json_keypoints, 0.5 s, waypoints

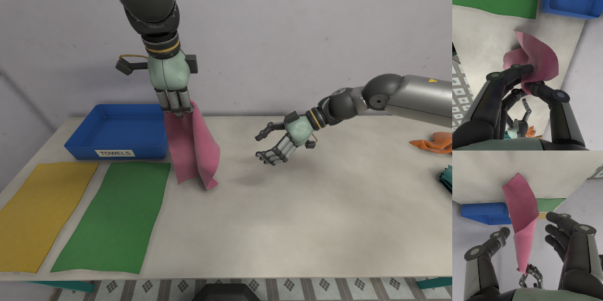R 515 -112 257, -3 78 -63, -100 -5 -1, 61, tips 0 -40 145, 23 39 147, 0 39 147, -23 39 147. L 519 108 401, 24 0 -97, 97 0 24, 0, tips 0 3 142, 23 1 142, 0 -15 148, -23 0 143. Base. Head 0 48. Camera 134 -1 665, 67 0 -74, 0 -100 0
{"right": {"points": [518.6, -205.3, 332.1, 555.5, -109.7, 257.6, 474.4, -113.8, 256.4], "thumb": [0.0, -40.3, 144.8], "index": [23.0, 38.9, 146.6], "middle": [0.0, 38.6, 146.8], "ring": [-23.0, 38.9, 146.6]}, "left": {"points": [490.2, 107.4, 517.1, 528.4, 108.0, 402.9, 508.9, 107.9, 398.2], "thumb": [0.0, 3.3, 142.2], "index": [23.0, 0.8, 142.4], "middle": [0.0, -14.5, 148.1], "ring": [-23.0, -0.4, 143.4]}, "base": [0.0, 0.0, 0.000], "head": [-0.002, 0.837]}

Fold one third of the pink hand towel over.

{"right": {"points": [522.3, -207.7, 330.4, 562.1, -108.6, 262.1, 480.3, -109.4, 262.2], "thumb": [0.0, -41.1, 144.8], "index": [23.0, 39.3, 146.7], "ring": [-23.0, 39.5, 146.6]}, "left": {"points": [501.0, 103.3, 533.5, 539.4, 103.9, 419.4, 520.0, 103.8, 414.6], "thumb": [0.0, -14.4, 131.3], "index": [23.0, 4.6, 140.5], "middle": [0.0, 5.5, 140.1], "ring": [-23.0, 4.4, 141.1]}, "base": [0.0, 0.2, 0.000]}
